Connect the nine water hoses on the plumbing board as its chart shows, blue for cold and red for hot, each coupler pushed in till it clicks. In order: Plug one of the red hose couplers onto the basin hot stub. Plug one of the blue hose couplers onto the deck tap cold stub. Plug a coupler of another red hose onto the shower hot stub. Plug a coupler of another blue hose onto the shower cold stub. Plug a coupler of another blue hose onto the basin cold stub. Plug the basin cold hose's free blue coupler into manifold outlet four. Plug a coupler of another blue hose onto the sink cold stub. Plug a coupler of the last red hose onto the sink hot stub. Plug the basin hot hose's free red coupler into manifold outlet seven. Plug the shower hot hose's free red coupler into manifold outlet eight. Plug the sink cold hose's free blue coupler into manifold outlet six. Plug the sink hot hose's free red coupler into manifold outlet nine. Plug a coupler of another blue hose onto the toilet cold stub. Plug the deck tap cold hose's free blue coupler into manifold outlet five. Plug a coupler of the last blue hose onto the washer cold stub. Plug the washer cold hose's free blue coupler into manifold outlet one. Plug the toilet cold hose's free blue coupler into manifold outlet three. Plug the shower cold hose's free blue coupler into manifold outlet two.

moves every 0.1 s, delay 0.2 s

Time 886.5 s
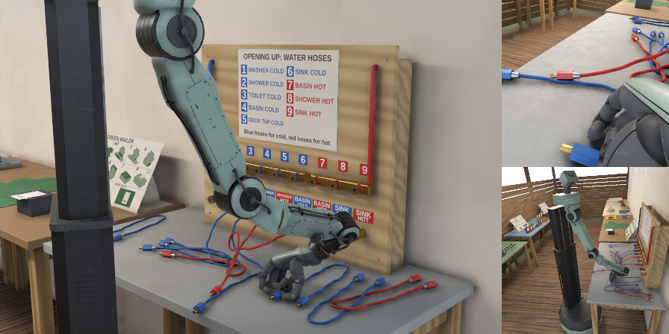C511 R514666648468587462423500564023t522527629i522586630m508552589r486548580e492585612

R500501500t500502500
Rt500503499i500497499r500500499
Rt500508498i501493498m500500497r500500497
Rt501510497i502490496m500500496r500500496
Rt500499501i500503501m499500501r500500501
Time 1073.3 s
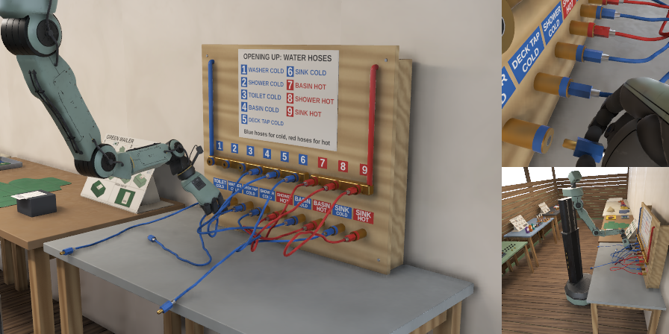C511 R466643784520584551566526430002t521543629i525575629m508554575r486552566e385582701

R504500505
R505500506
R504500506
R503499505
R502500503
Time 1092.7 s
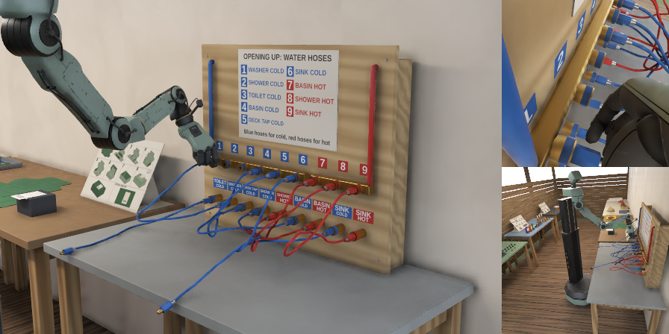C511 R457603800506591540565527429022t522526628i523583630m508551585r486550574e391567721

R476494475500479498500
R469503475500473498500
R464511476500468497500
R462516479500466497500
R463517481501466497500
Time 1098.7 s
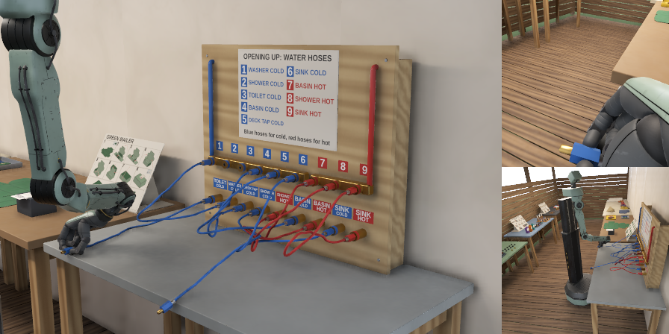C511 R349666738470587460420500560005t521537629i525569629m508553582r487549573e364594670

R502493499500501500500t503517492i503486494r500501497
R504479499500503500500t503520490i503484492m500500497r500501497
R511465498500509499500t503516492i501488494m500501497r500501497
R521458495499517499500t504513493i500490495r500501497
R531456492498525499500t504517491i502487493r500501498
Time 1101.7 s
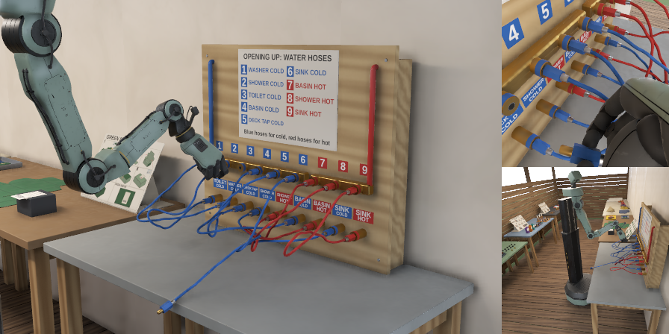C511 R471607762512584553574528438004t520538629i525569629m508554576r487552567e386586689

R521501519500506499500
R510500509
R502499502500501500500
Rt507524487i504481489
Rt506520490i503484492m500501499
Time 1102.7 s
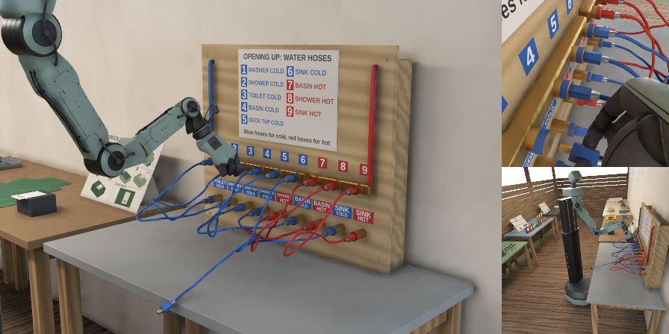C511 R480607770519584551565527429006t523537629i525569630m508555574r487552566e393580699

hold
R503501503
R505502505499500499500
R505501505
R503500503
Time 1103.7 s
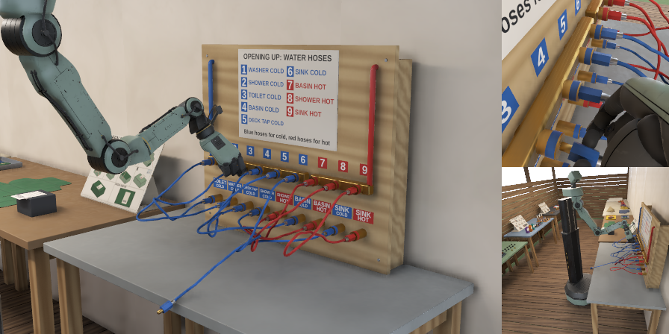C511 R483607772517586548566527430006t523537629i525569630m508554575r487552567e396578702

R503496503495496505500t502515493i502486493
R502497503t502518491i503484491
R501499503499499501500t503520490i504482490
Rt504522489i504480488
Rt504524487i505478486
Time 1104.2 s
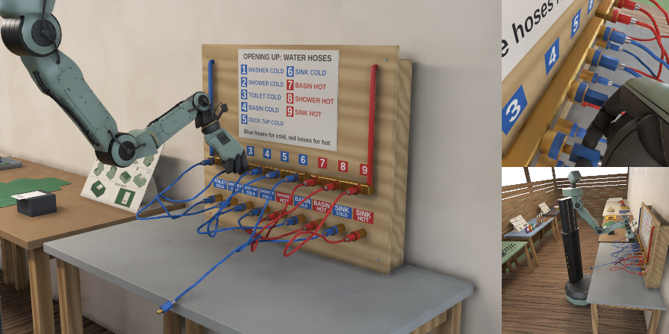C511 R484606772509590543568527431005t522538629i525569630m508554576r487552568e400574705

R500499503
Rt504523488
R502499506500501500500
R503498508500502500500
R504498510
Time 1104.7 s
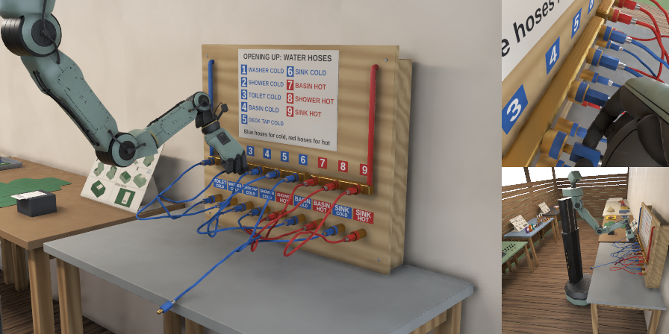C511 R484606773509590543568527431004t522538628i524569629m508554576r487552568e400574705

R505498511
R505497513
R506497514t504523487i504479487
R506497514
hold
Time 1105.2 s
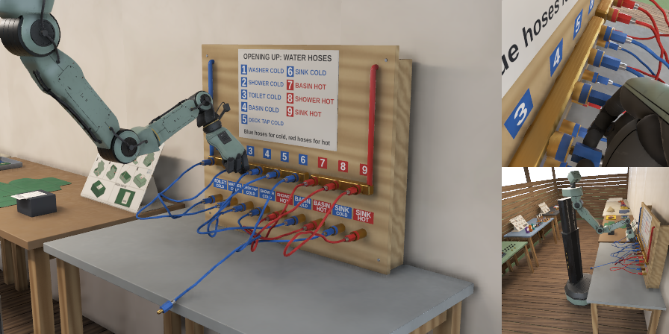C511 R485606774509590543566527430004t520539628i524570630m508554576r487552568e402572708

R504497512
hold
hold
hold
R501498505t505516492i503482491
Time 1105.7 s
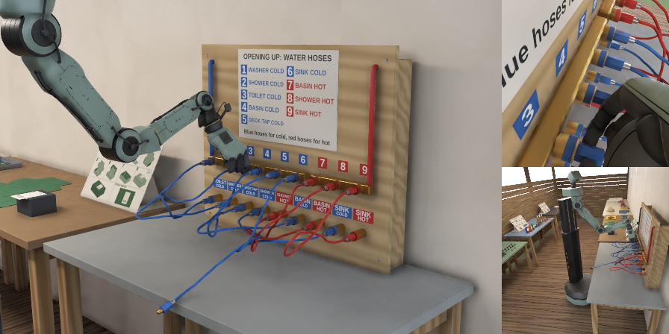C511 R486606775509590543566527429003t519540627i525571630m508554576r487552568e402571708

R501500502t502506498i501493498
R500500502t500500499i501500500
R500500501t500500499
Rt500500499i501500499
Rt500499500i500500499
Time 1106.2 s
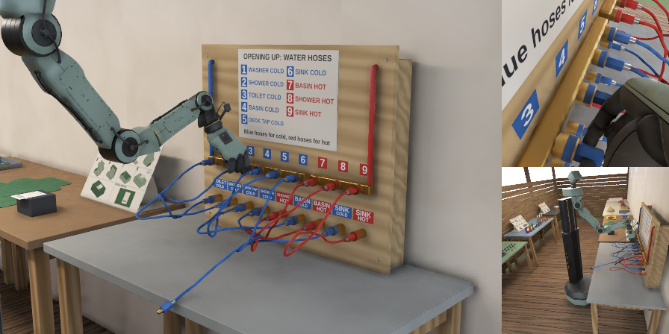C511 R486606775509590543566527430005t519539627i525573631m508554576r487552568e402572708

Rt500497500i500502500
R499498499t501493501i499507500m500499504r500499503
R493491492500500498500t503489501i498511499m500499507r500499506
R487484483501501496500t503494501i498508500m500500507r500499506
R479483479503503490500m500500507r500499507
R473485478505503485500t501501500m500500507r500499506
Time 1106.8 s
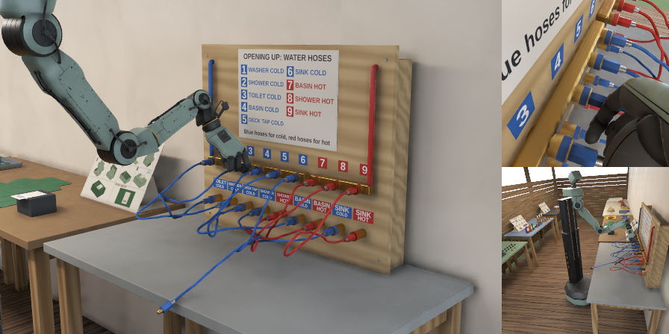C511 R483603772512589544567525430020t521528628i523583630m508553582r487550573e399575705

R471492479504503487500i500499500r500498505
R474499482502502493500
R483503489501501497500
R494503496m500500501
hold
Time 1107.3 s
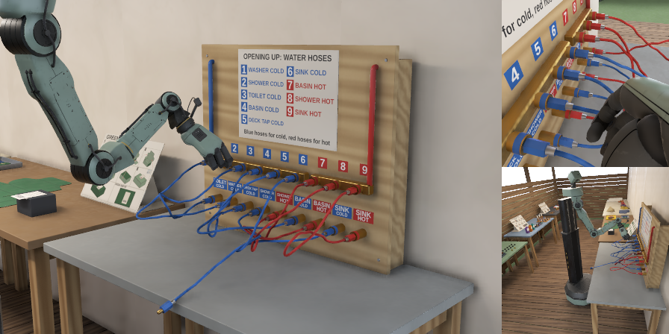C511 R471598762530582548568517429019t522529628i523583630m508553589r487548580e384586692

hold
hold
R499497499
R500492499e500492500
R500489500e500488499
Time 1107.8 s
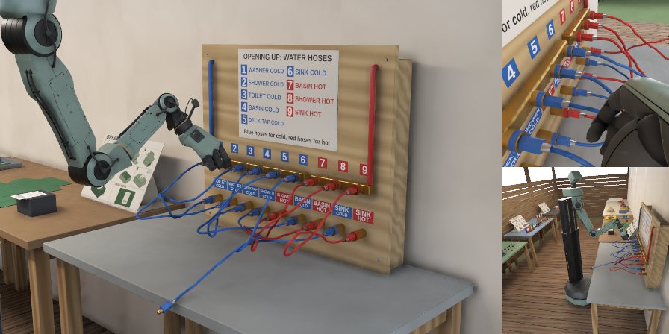C511 R471598762530582548568517429019t522529628i523583630m508553590r487548580e384586692

R500492500e500490499
hold
hold
hold
hold
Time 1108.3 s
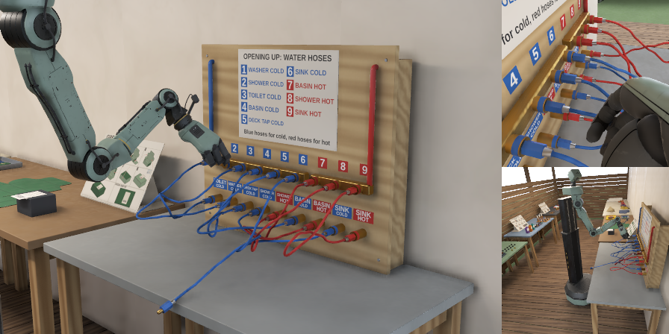C511 R471595762530582548568517429019t522529628i523583630m508553590r487548580e383582692

R498502486500499500500
R496506471500496500500
R495513459499487500500
R495517454499479500500
R495518454499475500500
R495517459499474500500
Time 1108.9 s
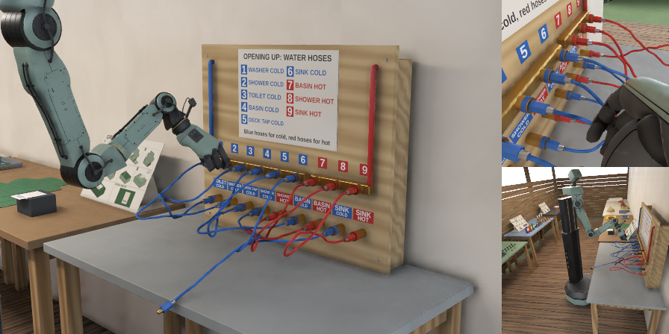C511 R469599749523583551577517438019t522529628i523583630m508553590r487548580e376588677

R495517464499475499500
R496515467499476499500
R496514469500477499500
R497513470500477498500
R496513470500477498500
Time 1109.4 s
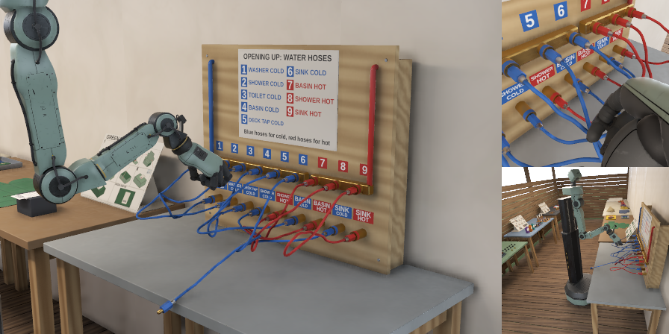C511 R465608728497584554597516481019t522529628i523583630m508553590r487548580e365590662

R497513471500476499500
R497514471499475499500
R497513471499475498500
R497513469500473498500
R496514468501471499500
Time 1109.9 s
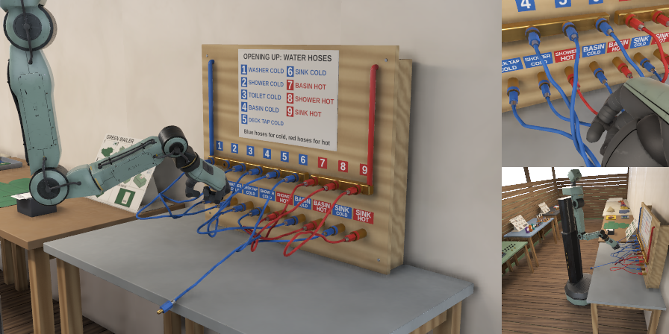C511 R463616711476584548596513526019t522529628i523583630m508553590r487548580e367590661

R497515466501469499500
R497515465500468498500
R496515464500468498500
R495516462500467497500
R494518459500469493500
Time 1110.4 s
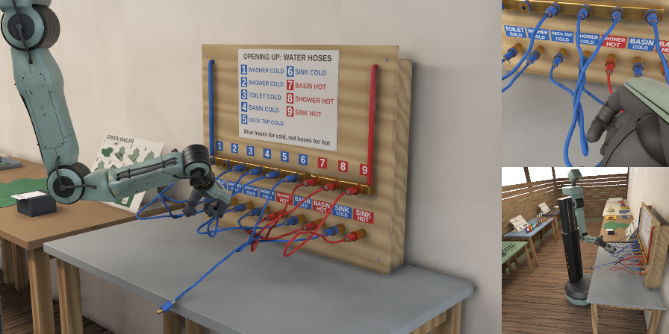C511 R460624692457585531567508573019t522529628i523583630m508553590r487548580e384587657

R494519456499472489500
R494523454495475486500
R495528454492476485500
R499530462492478492500
R504529473493481501500
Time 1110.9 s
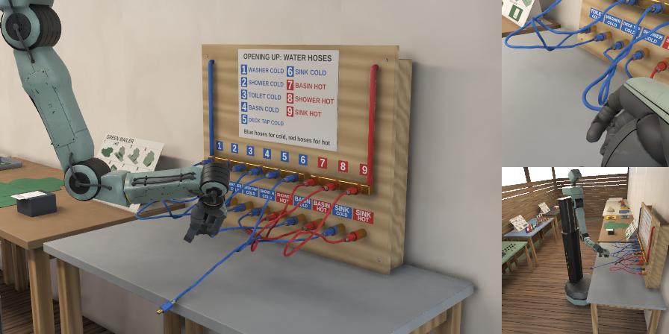C511 R457635667464593506522502598019t522529628i523583630m508553590r487548580e392585652

R507527480495483505500
R505522484497484507500
R501516487498485508500
R498512490499486508500
R497506492500488508500
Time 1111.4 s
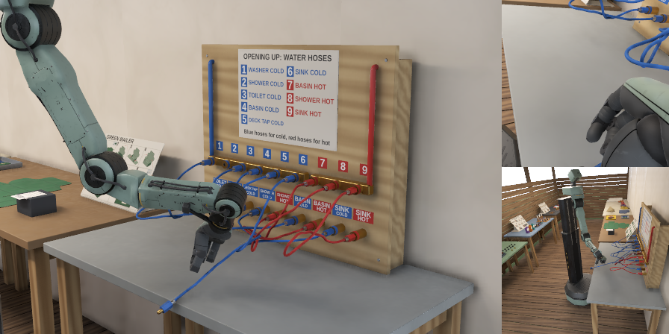C511 R458650653461591488488508599019t522529628i523583630m508553590r487548580e409577649

R496500493501491509500
R496498493502493509500
R495497493502492509500
R491495492503489509500
R488495490504486508500
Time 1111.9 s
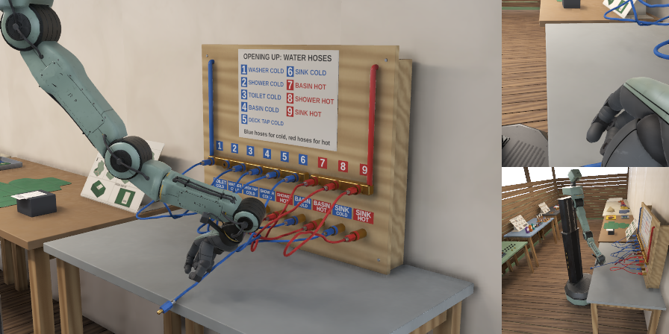C511 R455651649449584481468502595019t522529628i523583630m508553590r487548580e425566647

R489504489503485502500
R492513490501486496500
R495511494500491496500
R499503498500497498500
hold
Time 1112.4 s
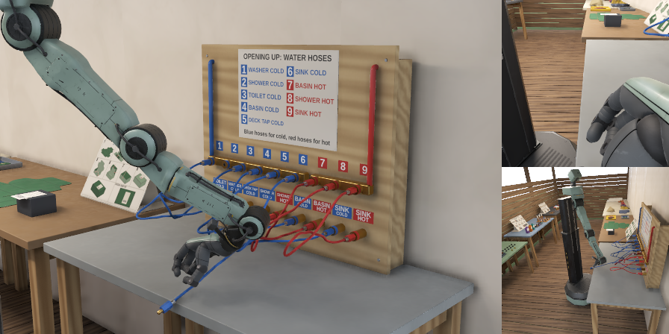C511 R450653643451583472446496584019t522529628i523583630m508553590r487548580e427564648

R500501500
hold
hold
R492510496506497497500
R485520492511495494500
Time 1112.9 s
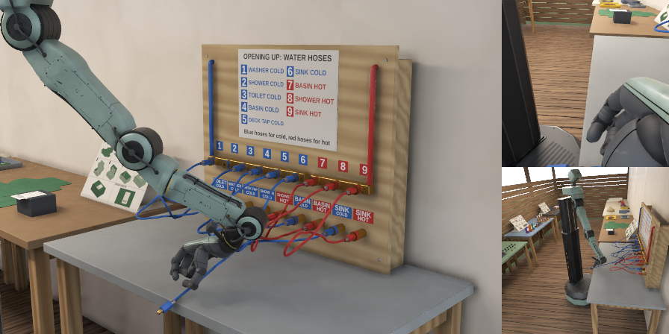C511 R450654643452583472445496583019t522529628i523583630m508553590r487548580e427564648

R486519493508496491500
R492512495502498490500
R493510497500499489500
R493510498500500489500
R493510497500499490500
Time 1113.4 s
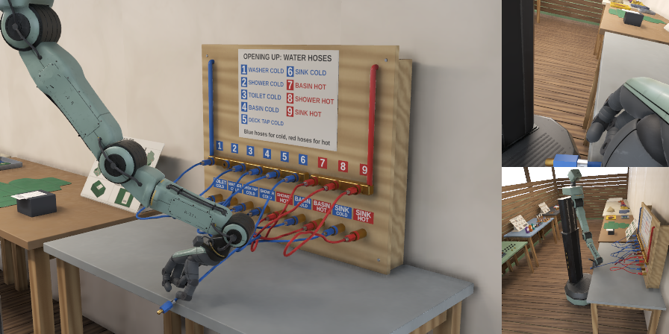C511 R446662640466592479439496579019t522529628i523583630m508553590r487548580e411576648

R493511496505494490500
R492513496510490491500
R494512498508492494500
R498510500
hold
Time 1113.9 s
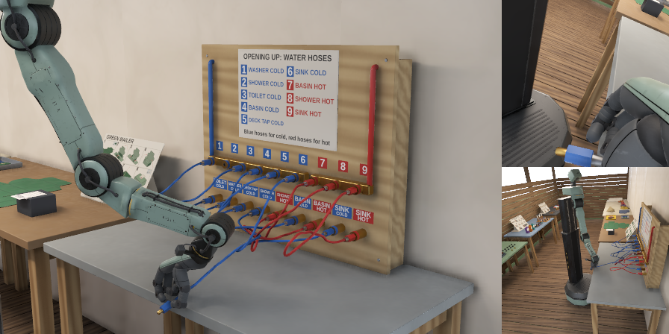C511 R443668638485598486432500573019t522529628i523583630m508553590r487548580e399582649

R500502500
hold
Rr500501501
hold
Rt500501500i500499500
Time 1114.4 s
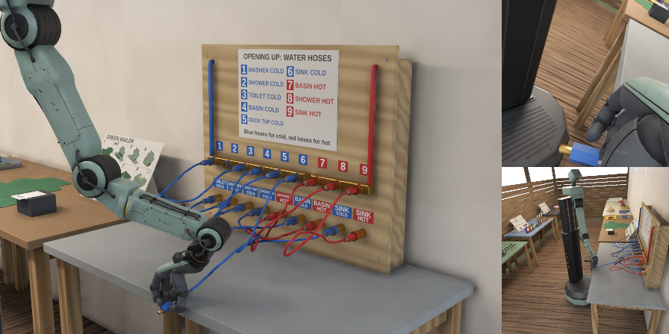C511 R443670639487598487431500572019t522529628i523583630m508553589r487548579e399582649

Rt500504500i500495500
Rt500504500
Rt500504500i500495500
Ri500495500
Rt500502500i500495500
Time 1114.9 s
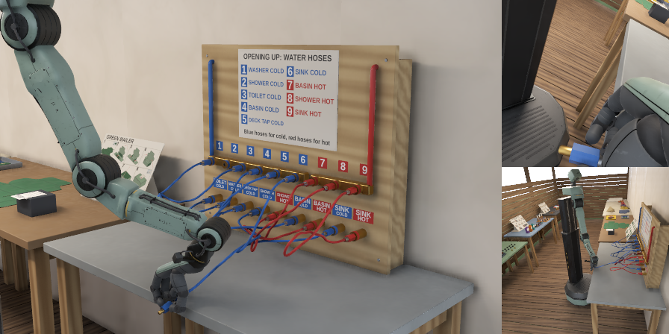C511 R443670639487598487431500572014t522533628i523578630m508553589r487549580e399582649

Rt500502500i500495500
Rt500503500i500495500
Rt500498500i500495500
Rt500499500i500499500
Rt501509497i501492496m500500499r500500499
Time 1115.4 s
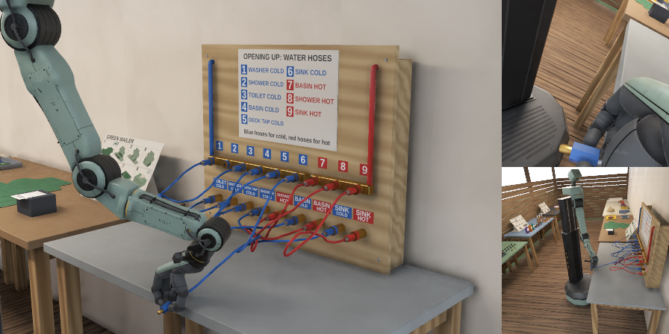C511 R443670638487598487431500572007t522536629i524571631m508553589r487549580e399582649

Rt502519493i503485491m500500496r500500496
Rt503525488i505479486
Rt503524487i505479486m500500496r500500497
Rt503523488i505478486m500500496r500500497
Rt503522489m500500496r500500497
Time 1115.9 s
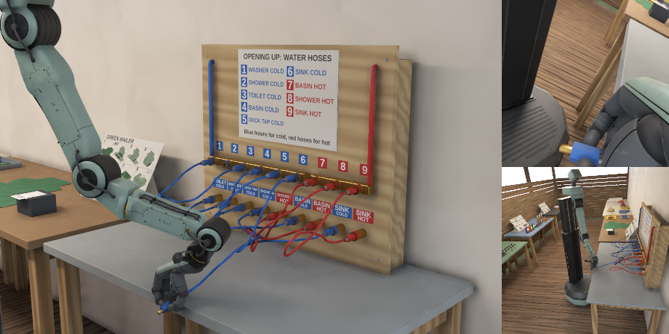C511 R442670639487598487431500572003t522539627i524569630m508553585r487549576e399582649

Rt503522489m500500496r500500497
Rt502521490i504478487m500500496r500501497
Rt502519491i504480488r500501497
Rt501515494i503484491m500500497r500501497
R499500500t501514494i502484491m500500497r500501497
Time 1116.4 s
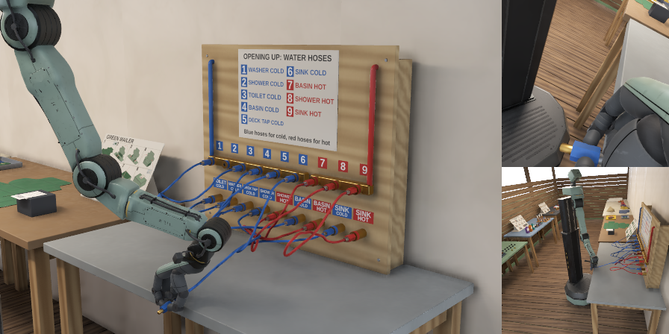C511 R443670638486598487431500572003t523540627i525570631m508553579r487550572e399582649

R500493500498501496500t502516493i503482490m500501497r500501497
R500485501496503493500
R500480502495506491500t501513495i503485492r500501498
R500478502495509489500t502515494i504484491
R501476502495511488500t502517492i504481489m500500501
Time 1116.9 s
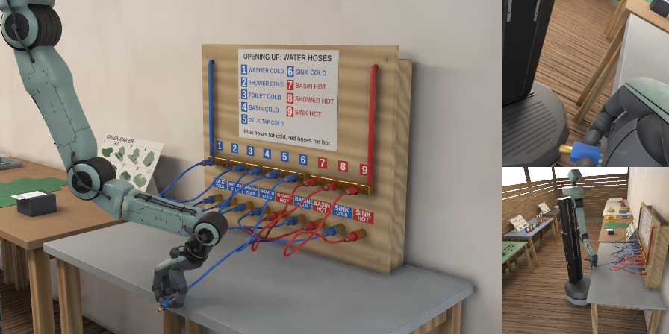C511 R443666639493598484434507575003t522539627i524570631m508554575r487551567e390585651

R501474503496513488500t503520490i501479486r500500501
R500468505498517489500t504523488i496478486
R499462508500520489500t505524487i503476484
R499457511501523489500
R499453514504527490500
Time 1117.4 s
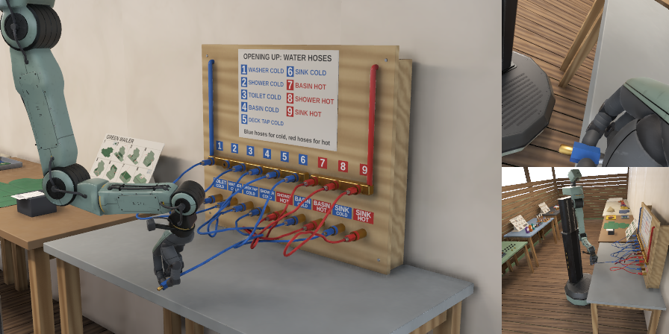C511 R444650640509597477459525588003t520540628i524570631m508554576r487552567e373590656

R500450518508529493500
R500450523511530496500
R501453527514529500500
R502456530515527503500
R502460533515524506500
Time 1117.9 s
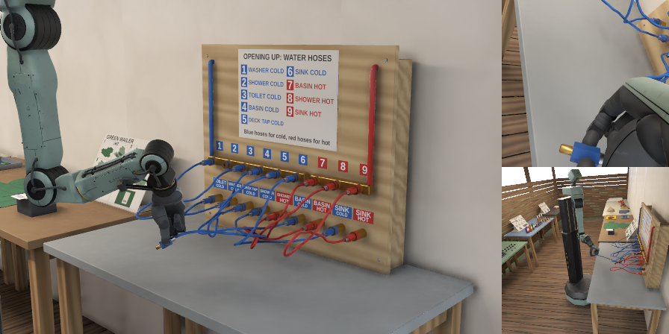C511 R443624651511598483511516598003t520540628i524570631m508554576r487552567e363590659

R503464535515522509500
R504467537514521511500
R504470539511520513500
R504473541509520515500
R504476543506520515500
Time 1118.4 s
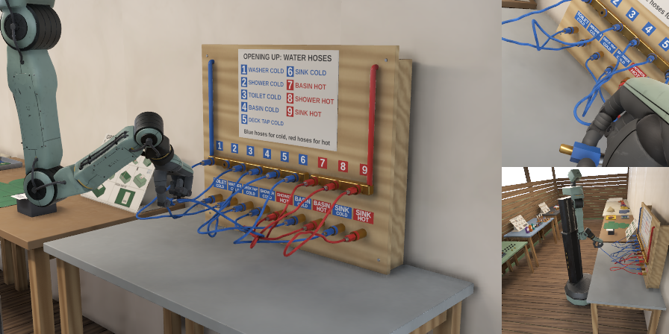C511 R443604671492599507551498586003t520540628i524570631m508554576r487552567e365590658

R505480545504521514500
R505482546502522513500
R504486546501523511500
R505490546500525509500
R504493546501525507500
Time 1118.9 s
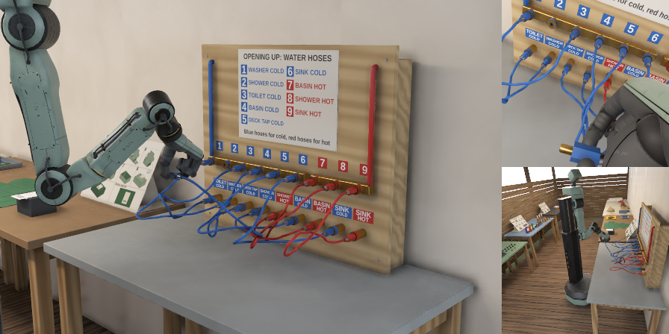C511 R444592695472594520579511560003t520540628i524570631m508554576r487552567e372590661

R504495545502525504500
R504497544502526503500
R505500545502526502500
R505503547503526502500
R506505548503526501500
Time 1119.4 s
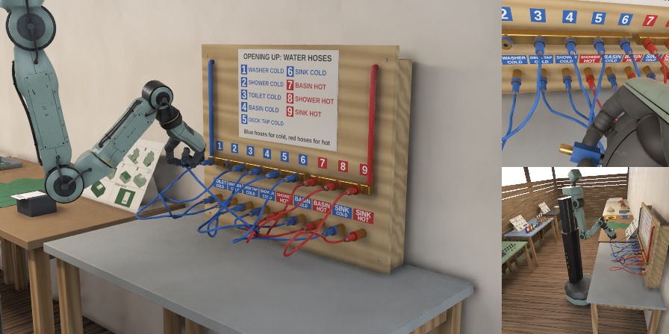C511 R447590720474590535596521517003t520540628i524570631m508554576r487552567e373589666

R507508550503526501500
R507511551503527501500
R509515553503528501500
R511519555503528500500
R514520553503525499500
